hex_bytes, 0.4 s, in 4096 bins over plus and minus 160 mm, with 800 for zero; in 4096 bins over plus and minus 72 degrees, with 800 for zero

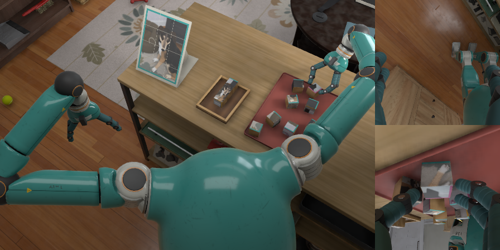R 456 1140 863, -48 81 -34, 58 0 -82, 46, tips 0 -32 145, 12 31 147, -12 31 147. L -335 948 564, 0 100 0, 99 0 16, 126, tips 0 75 145, 12 -74 147, -12 -74 147. Base. Camera 1191, -4 85 52, 100 5 0

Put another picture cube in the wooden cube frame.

85780487A800800800A26800800800800800800800800800800800800800800800000800800800800800800800800800800800800
